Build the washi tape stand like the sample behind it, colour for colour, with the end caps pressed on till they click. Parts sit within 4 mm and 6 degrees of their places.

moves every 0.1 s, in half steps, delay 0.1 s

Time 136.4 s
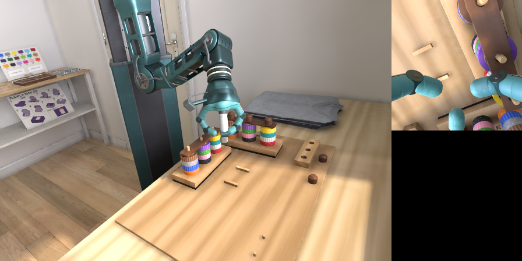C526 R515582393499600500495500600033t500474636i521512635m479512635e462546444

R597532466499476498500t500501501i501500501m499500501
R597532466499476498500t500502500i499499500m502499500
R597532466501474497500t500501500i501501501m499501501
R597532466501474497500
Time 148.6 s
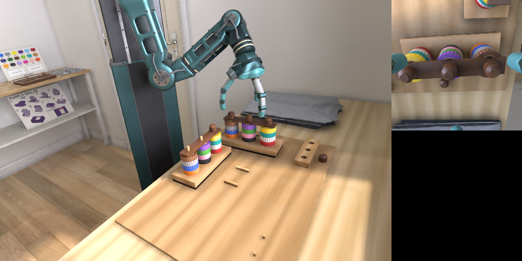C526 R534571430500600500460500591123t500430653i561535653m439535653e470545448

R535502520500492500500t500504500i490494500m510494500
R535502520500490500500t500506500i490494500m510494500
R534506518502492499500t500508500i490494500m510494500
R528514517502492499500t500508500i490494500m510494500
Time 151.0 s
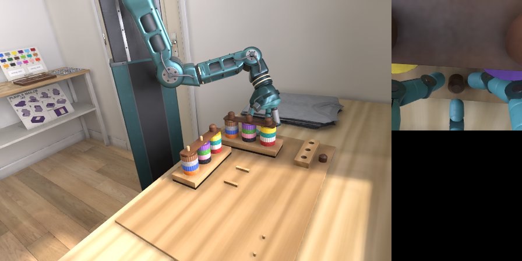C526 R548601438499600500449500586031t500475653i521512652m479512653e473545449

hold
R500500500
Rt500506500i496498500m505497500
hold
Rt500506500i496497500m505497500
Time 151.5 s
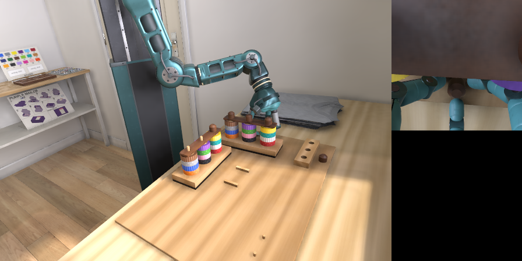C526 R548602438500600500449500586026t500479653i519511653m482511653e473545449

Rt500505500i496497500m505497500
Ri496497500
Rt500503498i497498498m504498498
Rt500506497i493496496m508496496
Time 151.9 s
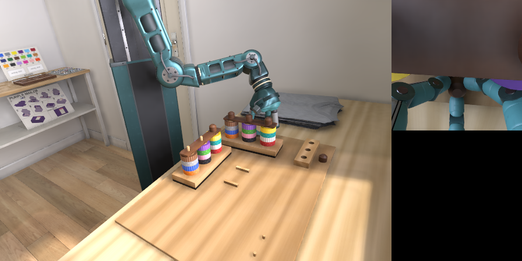C526 R548602438500600500449500586018t500483653i516509653m485509653e473545449

Rt500509495i489494494m511493493
hold
hold
hold
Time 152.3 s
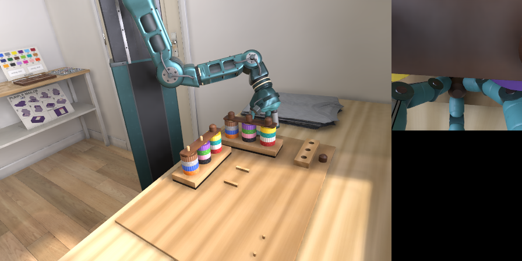C526 R548602438500600500449500586017t500484652i515509652m486508652e473545449

R500476500
R497450499499500498500
R487428492499504498500
R476414482500508500500
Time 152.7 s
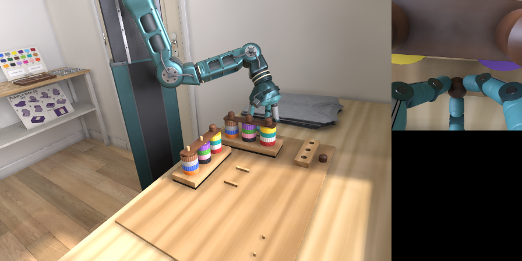C526 R547592437501600500450501587017t500484652i515509652m486508652e473545449

R470408477501512502500
R463412474501514502500
R454428468500516500500
R444446460500520500500
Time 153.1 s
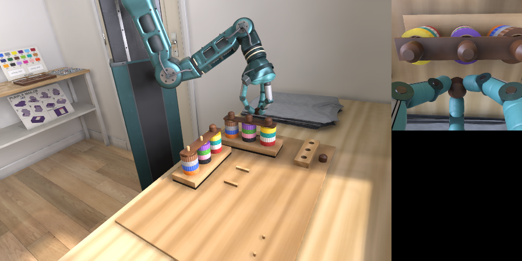C526 R539574431501600500459500591017t500484652i515509652m486508652e472545448

R433470451499524503500
R423490443499528503500
R416500441500530500500
R416502441500530500500
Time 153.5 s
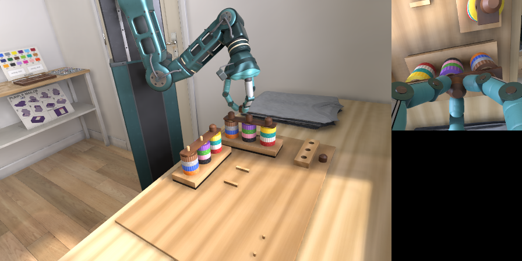C526 R523570420501600500478500598017t500484652i515509652m486508652e463546447

R418502442499530503500
R418502442499530503500
R420502443498530501500
R424500445498528501500
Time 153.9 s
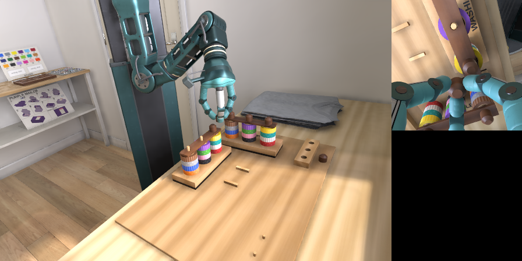C526 R505570407501600501501499600017t500484652i515509652m486508652e453547449

R438500455498522501500
R457500469498516501500
R479500483498510501500t500507497i491495495m509495495
Rt500505498i493496497m507496497
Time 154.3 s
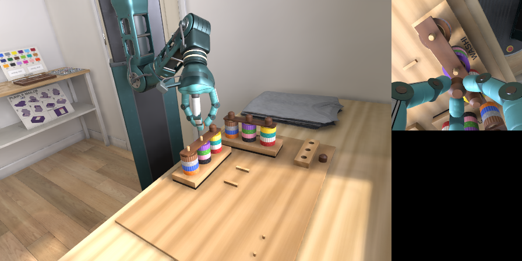C526 R494570400501600500514500599017t500484652i515509652m486508652e451547451

hold
hold
R502512499i493496496
R502524499501500502500
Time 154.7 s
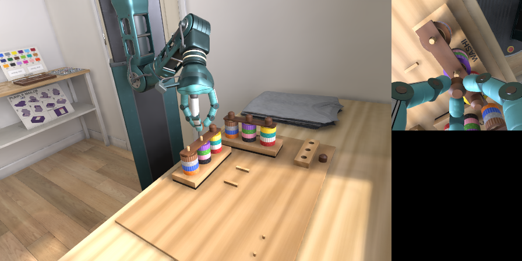C526 R495571400500600500514500599017t500483652i515509652m485508652e451547451

R502526499
R500518500
R501510502
hold
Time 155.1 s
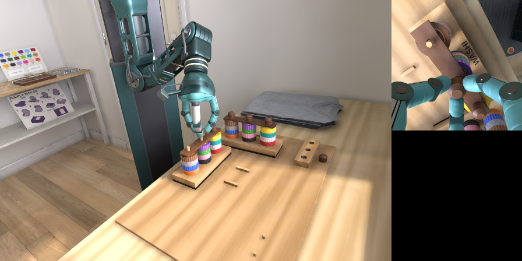C526 R495575400499600501514499599017t500483652i515509652m485509652e449547452

R500500500
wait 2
R500502500
R499506498
R499508498
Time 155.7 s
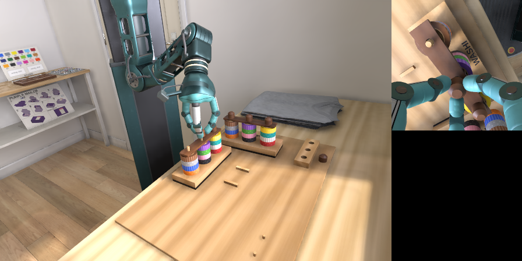C526 R495576400500600500514500599017t500483652i515509652m485509652e449547452

R498506501
R498506501
R500508500
R500508500
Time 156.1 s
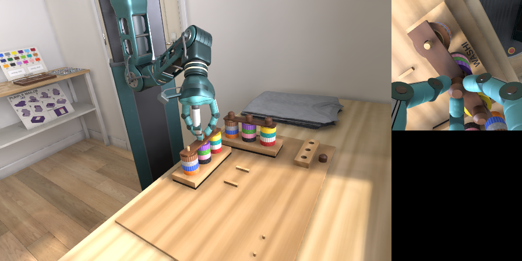C526 R495578400500600500514500599017t500483652i515509652m485509652e448547453

R500508500
R500508500
R500506500
Rt500506497m508495496
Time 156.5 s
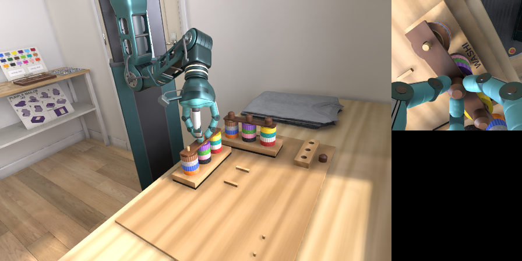C526 R495579400500600500514500599017t500483652i515509652m485508652e448546453

Rt500505498i494497498m507496497
Rt500502499i498499499m502499499
R500500500t500499500i501500500m499500500
Rt500498500i501501500m499501500
Rt500498500i502501500m498501500
Rt500497500i502501500m498501500
Rt500494500i505503500m495503500
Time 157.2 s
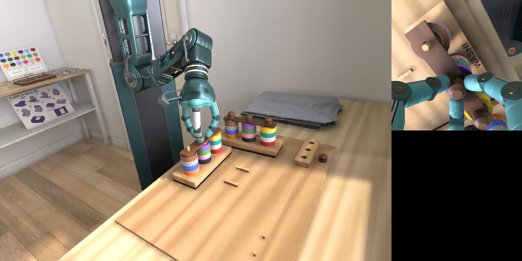C526 R495579400500600501514500599022t500481652i517510652m483510653e448546453

Rt500493500i505503500m494503500
hold
hold
hold
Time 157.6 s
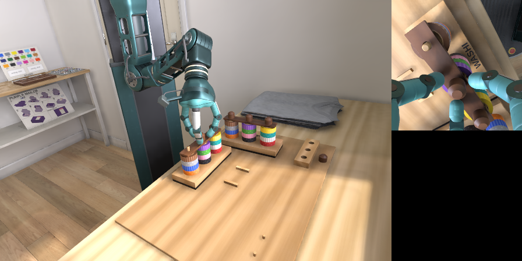C526 R495579400500600501514500599035t500474652i522513652m478513653e448546453

hold
R504480499500498500500t500502500i499499501m502499500
R514462500499494498500t500503499i497498499m504498498
R540468499499484498500t500502500i499499500m501499500
R565486497500476500500t500502500i497498499m503498499
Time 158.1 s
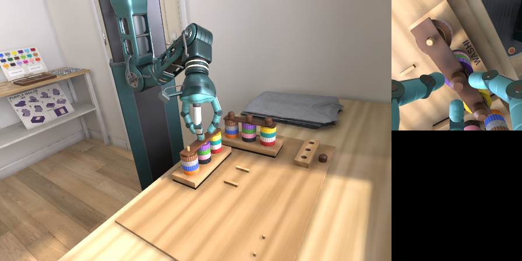C526 R497574400500600500511500599031t500476652i521512652m480512652e452547450

R583506497500470500500t500505499i494496498m506496498
R592520496500466500500t500500501i501500501m499500501
R594526497500466500500t500498501
R593528498502466499500
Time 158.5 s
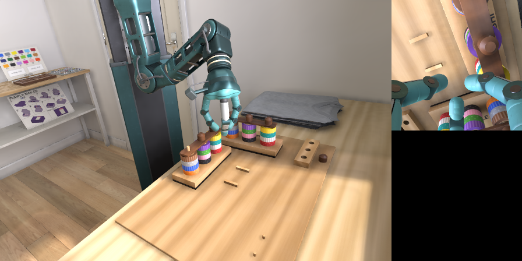C526 R515576399499600500487500599026t500478652i518511652m482510652e462546444

R593528498501466497500
R593526495499466498500
R593526495499466498500
R593526498501466497500
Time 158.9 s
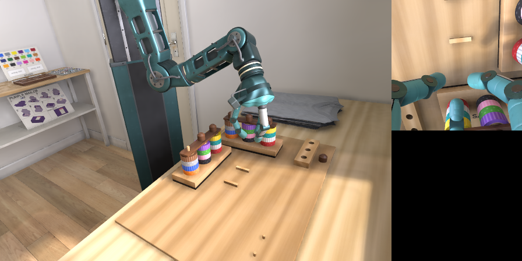C526 R536582398499600500462500593031t500476653i521512653m479512653e474544440

R593526498501466497500
R593526495499466498500
R593528495499464498500
R592528496501464497500
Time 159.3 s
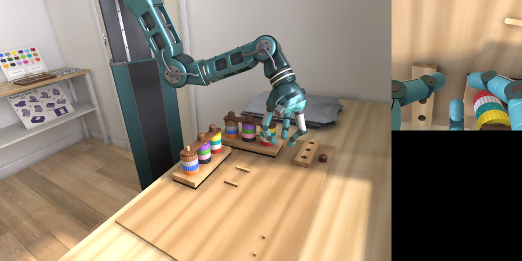C526 R556588397499600500440500580031t500476653i521512653m479512653e487539435

R592526496501466497500
R587524497501468497500
R570520496499474498500
R549514498499482498500
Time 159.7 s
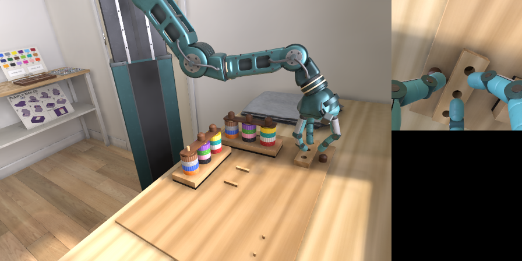C526 R575593397499600500422499562031t500476653i521512653m479512653e502530431

R525508498
R506502498501498497500
hold
hold
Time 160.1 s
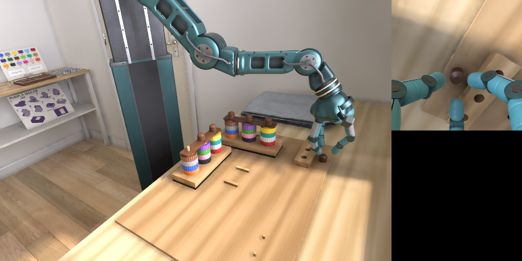C526 R580595396500600500418500557031t500476653i521512653m479512653e504528430

R500518500
R500536500t500501499i499499499m502499499
R499534498t500501500i499499500m501499500
R499522498t500501500
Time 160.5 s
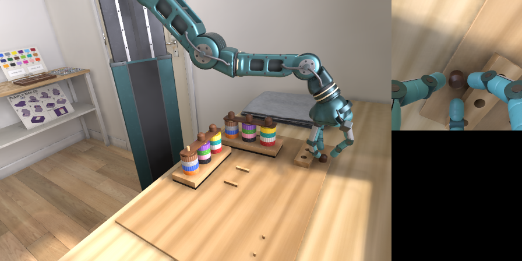C526 R580600396500600500418500557030t500477652i520512652m480512652e505527429

R500512500
hold
hold
Rt500503500i497498500m503498500
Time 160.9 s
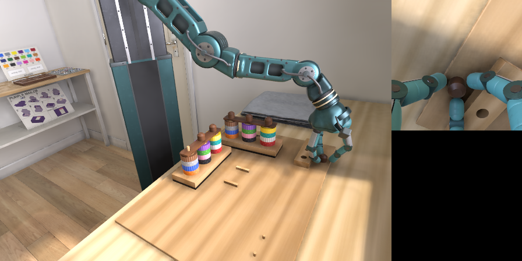C526 R580602396500600500418500557029t500477653i520511653m480511653e506527429

Rt500505500i495497500m505497500
Rt500505500m505497500
Rt500505500i495497500m505497500
Rt500502499i497498498m503498498
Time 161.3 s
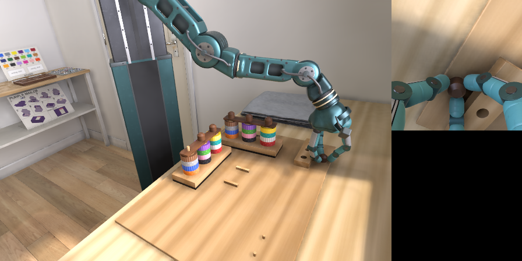C526 R580602396500600500418500557019t500482653i516509653m485509653e506527429

Rt500504497i493496496m507496496
Rt500508496i489494494m511494494
Rt500508496m511494494
hold
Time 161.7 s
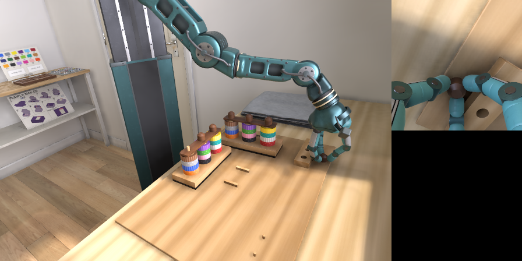C526 R580602396500600500418500557017t500483652i515508652m486508652e506527429

hold
R492478498500502500500
R479458497500506500500
R449456496500516500500
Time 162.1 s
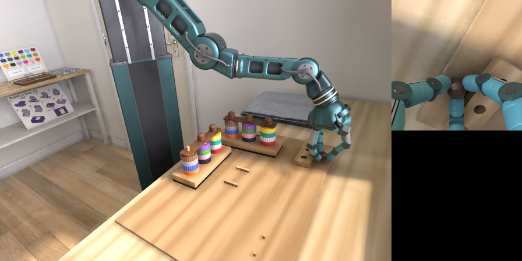C526 R578597396501600500419501559017t500483652i515508652m486508652e502530430

R420464492501524502500
R404470490501528502500
R398472489500530500500
R397472490501532502500
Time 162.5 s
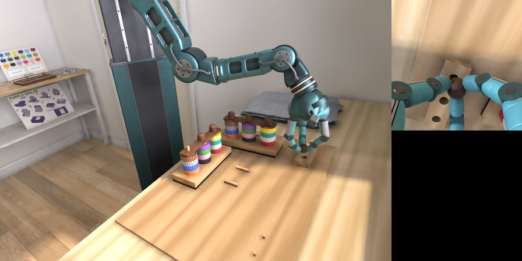C526 R559590394501600500433501574017t500483652i515508652m486508652e486539434

R398474489501532502500
R398474489499530503500
R398474489499530503500
R398474489499532503500
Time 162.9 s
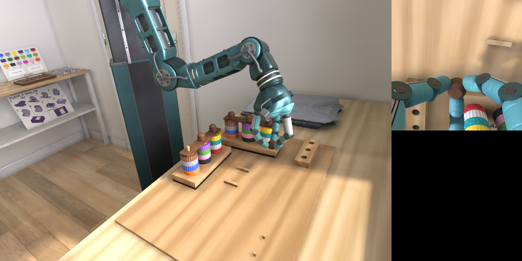C526 R537584392501600500451501587017t500483652i515508652m486508652e472544439

R398474489501532502500
R398472489501530502500
R398472489501530502500
R398474489499532503500
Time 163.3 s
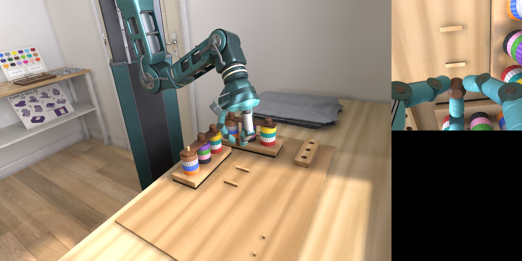C526 R515578390501600500473500596017t500483652i515508652m486508652e461546444

R398474489499532503500
R401474490501530502500
R406476489501528502500
R424480491499524503500
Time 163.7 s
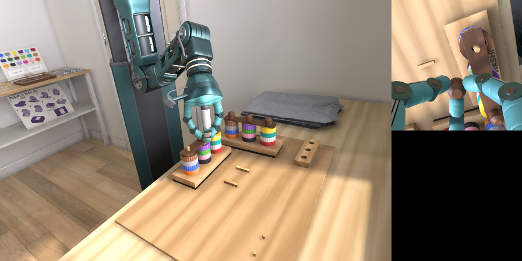C526 R493572388501600500496500600017t500483652i515508652m486508652e454547449

R445486494499516503500
R472492497498508501500
R492498498
Rt500507497i490493494m509495495
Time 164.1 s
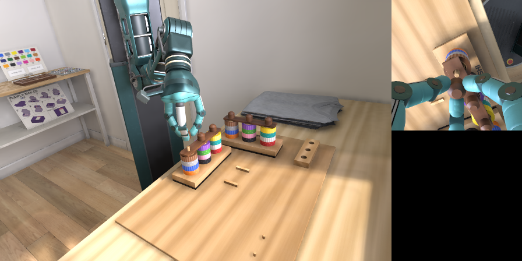C526 R485570388501600500503500600017t500483652i515508652m486508652e452547451

R502500499501500502500
hold
hold
R500514500499500503500
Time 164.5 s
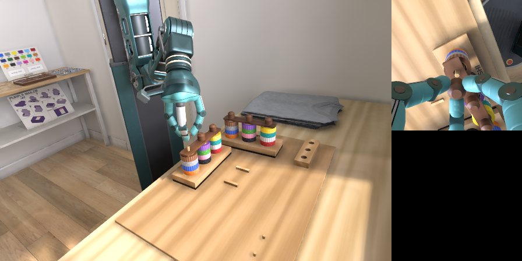C526 R486570388500600500503500600017t500483652i514508652m486508652e453547450

R501526502496500505500
R501526502
R500520500
R500512500
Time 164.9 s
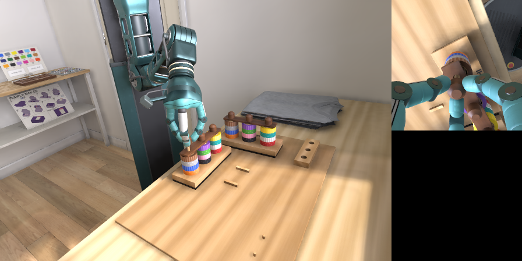C526 R486575388498600499503502600017t500483652i514508652m486508652e451547453

hold
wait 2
R500502500
R498504501
R498506501
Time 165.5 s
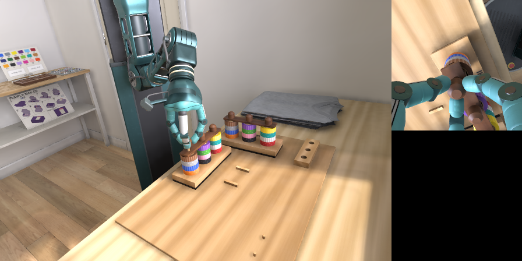C526 R486576388498600498503502600017t500483652i514508652m486508652e450547453

R500508500
R500508500
R500508500
R500506500
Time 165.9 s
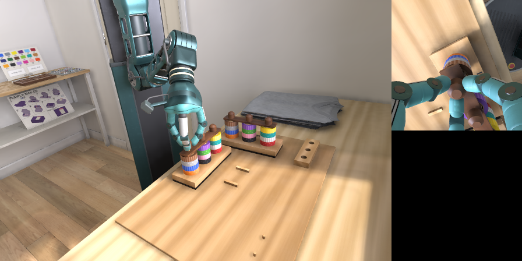C526 R486578388498600499503502600017t500483652i514508652m486508652e450547454

R500506500
R500506500
R500506500
R500504500
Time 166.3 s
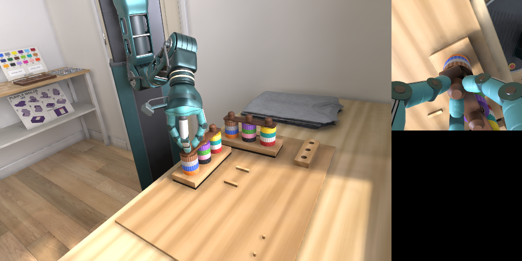C526 R486579388498600498503502600017t500483652i514508652m486508652e450547454

Rt500505498i493495497m507495497
Rt500502499i498498499m502498499
R500500500t500499500i501500500m499500500
Rt500498500i501501500m499501500
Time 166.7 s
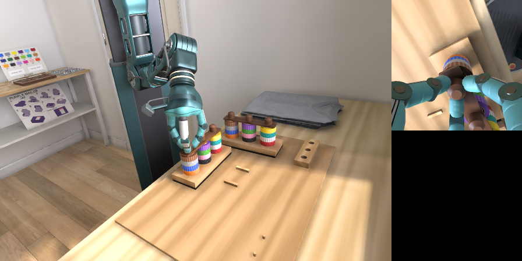C526 R486579388498600498503502600019t500482652i516509652m484509652e450546454

Rt500498500i501501500m498501500
Rt500498500i502501500m498501500
Rt500495500i505503500m495503500
Rt500494500i506503500m494503500
hold
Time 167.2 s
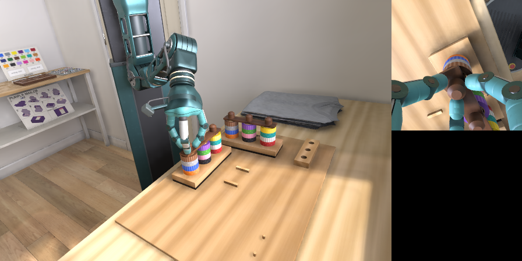C526 R486579388498600498503502600029t500476652i520511652m480512652e449547454

hold
hold
hold
R499482498502500496500
R499466498504500495500t500496500i503502500m497502500
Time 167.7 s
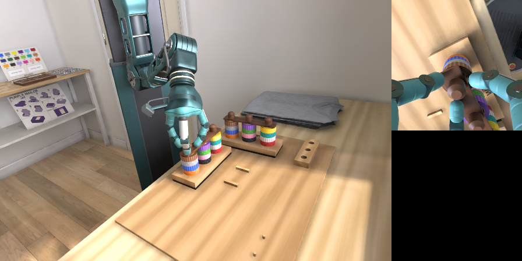C526 R486579388498600499503501600035t500474652i522513652m478513652e450547454

R501456497t500491500i508505500m492505500
R502454489t500486500i513507500m488507500
R505456468t500486500i512507500m488507500
R509460446
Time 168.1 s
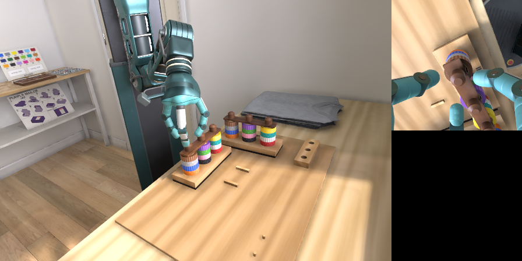C526 R486569386500600500503500600056t500463652i531518652m469518652e455547447

R513462433
R512464432i502501500
R510470443
R505478461
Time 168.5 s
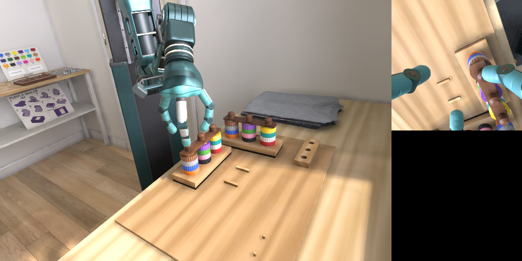C526 R488561372500600500503500600069t500456652i537521652m463521652e464545432

R502488482
R501496494
hold
hold
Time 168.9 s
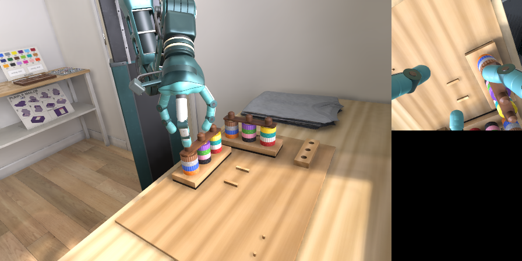C526 R489559368500600500503500600070t500456652i537522652m463521652e465544429

hold
hold
hold
hold
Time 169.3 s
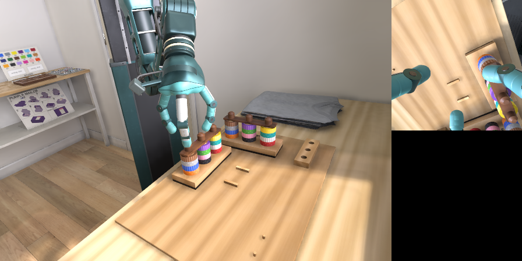C526 R489559368500600500503500600070t500456652i537522652m463521652e465544430

hold
hold
hold
hold
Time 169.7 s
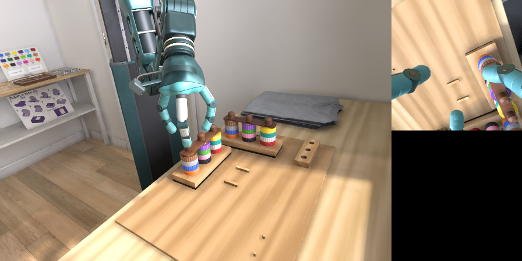C526 R489559368500600500503500600070t500456652i537522652m463521652e465544430

done
